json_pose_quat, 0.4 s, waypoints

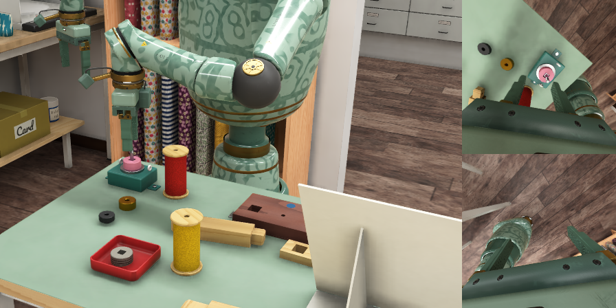R 295 -383 939, 0 0 -100, 0 -100 0, 110. L 407 87 911, 0 0 -100, -66 -75 0, 52. Base. Camera 1044 1181 1432, -59 -70 -40, -77 63 3
{"right": {"position": [0.295, -0.383, 0.939], "rotation": [0.001, -1.000, 0.000, 0.000], "gripper": 0.110}, "left": {"position": [0.407, 0.087, 0.911], "rotation": [0.000, -0.936, 0.352, 0.000], "gripper": 0.052}, "base": [0.000, 0.000, 0.000]}

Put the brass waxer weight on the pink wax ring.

{"left": {"position": [0.459, 0.158, 0.856], "rotation": [0.001, -0.936, 0.352, 0.002]}, "base": [0.000, 0.000, -0.001]}
